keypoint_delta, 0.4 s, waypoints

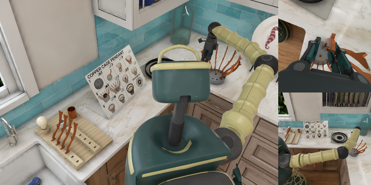R 484 997 1492, -4 100 3, 58 0 81, 34. Base. Camera 1143, 1 66 75, 100 -1 0

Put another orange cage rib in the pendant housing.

R502471444493500507508500493 B500500500
